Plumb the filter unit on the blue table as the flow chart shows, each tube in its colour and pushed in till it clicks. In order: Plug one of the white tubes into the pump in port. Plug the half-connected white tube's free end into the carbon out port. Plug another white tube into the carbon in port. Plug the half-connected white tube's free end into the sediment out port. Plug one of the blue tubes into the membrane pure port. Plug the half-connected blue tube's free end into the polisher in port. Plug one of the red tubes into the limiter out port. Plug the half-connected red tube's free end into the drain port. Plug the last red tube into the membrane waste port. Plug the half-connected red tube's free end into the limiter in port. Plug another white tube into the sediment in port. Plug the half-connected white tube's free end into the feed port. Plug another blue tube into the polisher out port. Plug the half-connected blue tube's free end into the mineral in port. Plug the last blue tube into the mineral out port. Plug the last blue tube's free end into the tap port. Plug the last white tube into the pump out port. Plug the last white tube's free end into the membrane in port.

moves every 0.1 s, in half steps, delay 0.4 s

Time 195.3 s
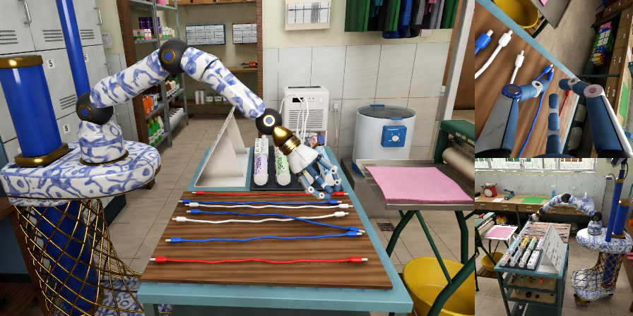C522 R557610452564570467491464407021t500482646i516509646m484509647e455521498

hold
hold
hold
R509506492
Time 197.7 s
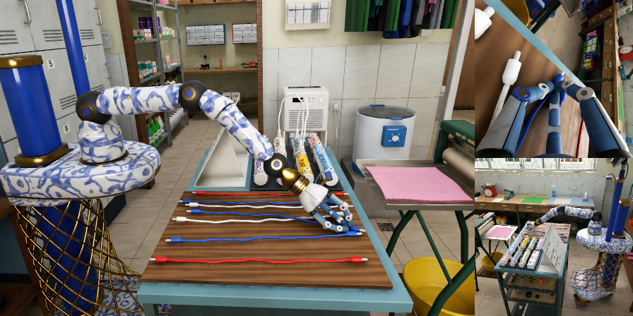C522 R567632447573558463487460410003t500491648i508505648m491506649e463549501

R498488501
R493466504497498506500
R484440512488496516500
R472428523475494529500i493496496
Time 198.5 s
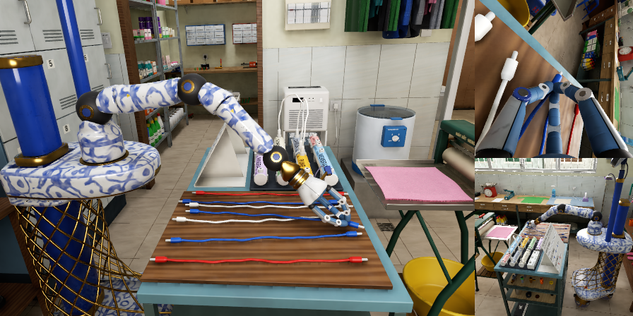C522 R566625447570560462490456411000t500491648i505503646m492506649e462541503

R439422542448482558500e473450565
R429416546451478559500
R419406547453474558500
R414404548456472556500
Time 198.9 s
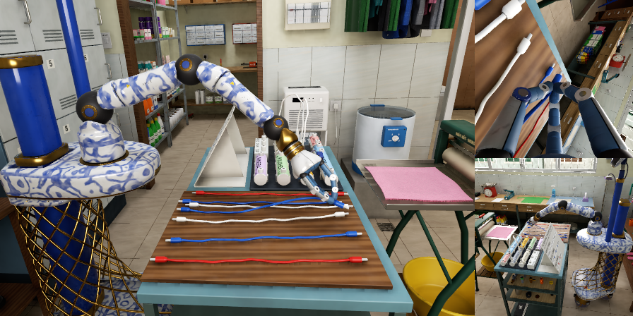C522 R558613453554567449512434426000t500491648i505503646m492506649e460529517

R411402550462470554500
R407402552467470551500
R405404551475474545500
R405406551484476540500
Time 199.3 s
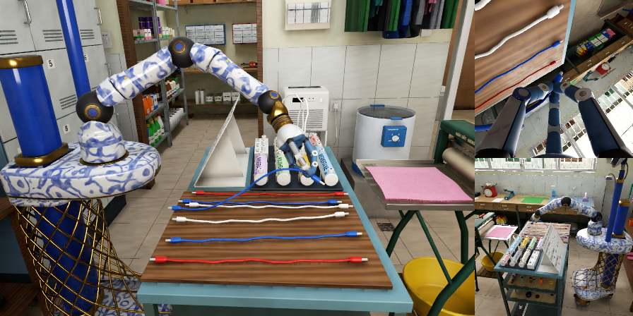C522 R542594463535563431555426461000t500491648i505503646m493505649e452516530

R403406552492478537500
R403408552497478534500
R402408555500480532500
R403410556501482530500
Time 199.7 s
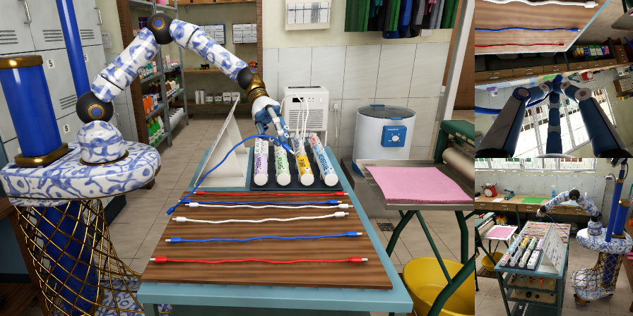C522 R525576472531558425581443489000t500491648i505503646m493506649e434497537

R404412561503482529500
R409418570503480529500
R417428588503478529500
R432444605501476525500
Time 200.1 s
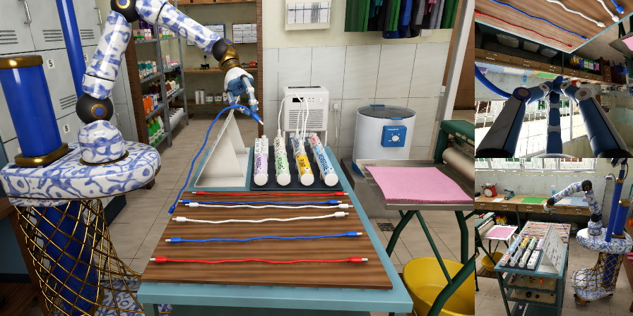C522 R502554485530563428594466510000t500491648i505503646m493506649e410480530

R449460623500476521500
R465476634498476517500
R480492644498476513500
R490506645498478508500
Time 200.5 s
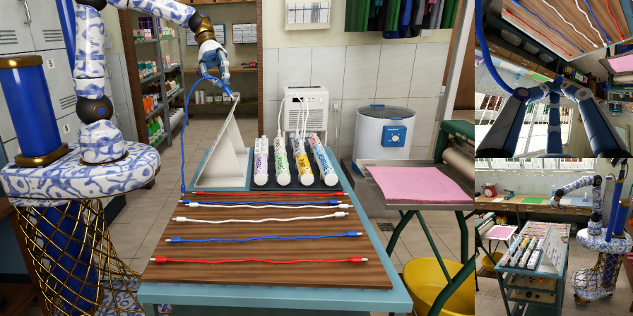C522 R483538500529569434596484525000t500491648i505503646m493506649e390474518

R494510645497478506500
R494510645497478506500
R497510641499476505500
R496510628499478505500
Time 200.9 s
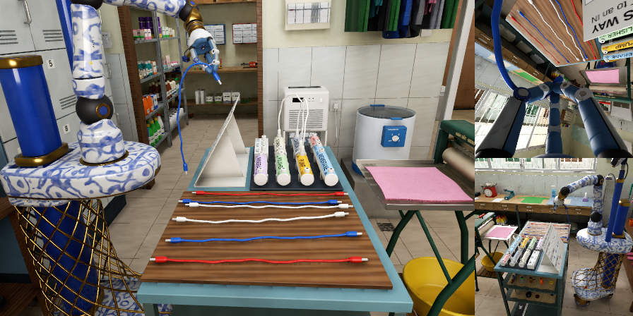C522 R476532527532572439591495542000t500491648i505503646m493506649e389474521

R496508597500484504500
R499506561501490502500
R500502528
R500500507500498500500
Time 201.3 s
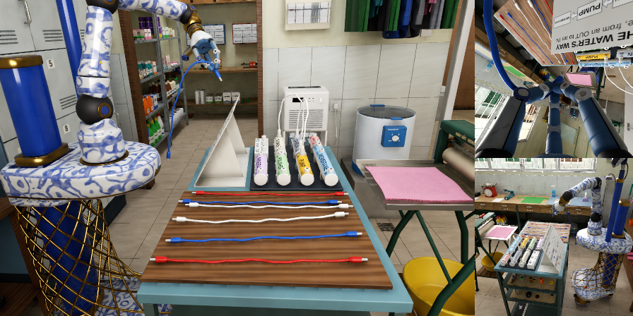C522 R475534557539572443583500556000t500491648i505503646m493506649e395477534

hold
hold
hold
hold
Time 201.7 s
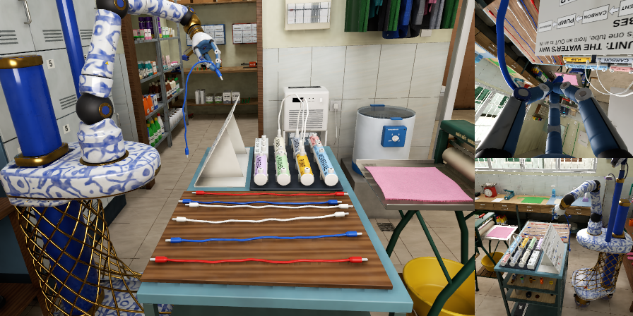C522 R475535572542573446578501562000t500491648i505503646m493506649e398480542

hold
hold
hold
B500502500
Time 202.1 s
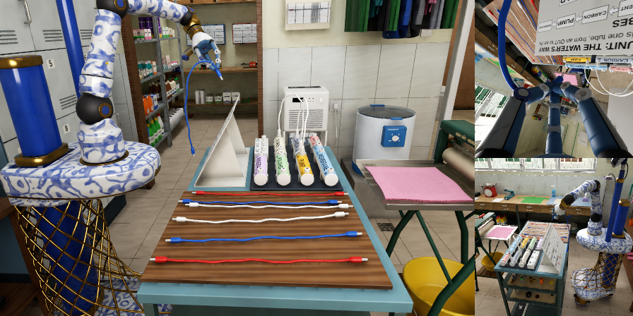C522 R475535572542573446578501562000t500491648i505503646m493506649e398480542

B500505500
B499509500
B499513501
B499517501
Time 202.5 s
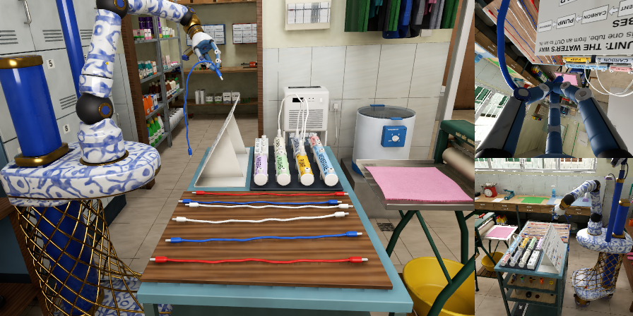C522 R475535572542573446578501562000t500491648i505503646m493506649e398480542

B499521501
B499525501
B498527501
B498531501
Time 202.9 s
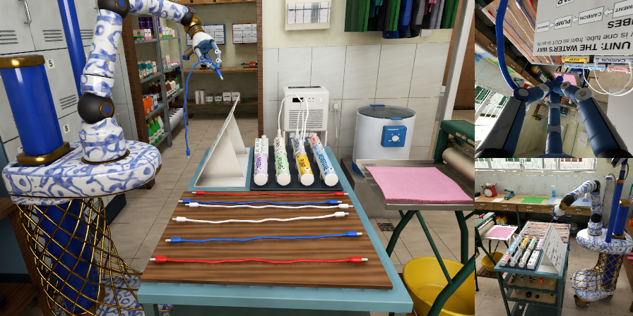C522 R475535575542573446578501563000t500491648i505503646m493506649e398480546

B498534501
B498538501
B498539501
B498542502
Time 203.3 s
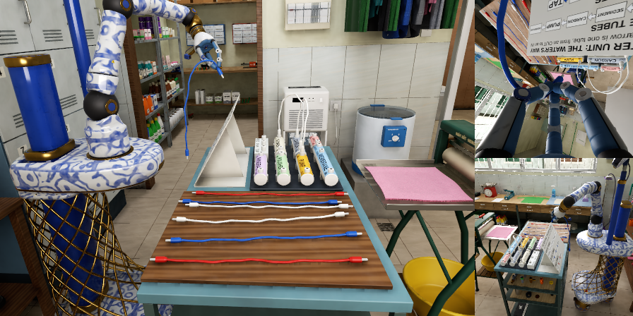C522 R475535585542573446578501563000t500491648i505503646m493506649e399480556

B497544502
B497547502
B497547502
B497548502
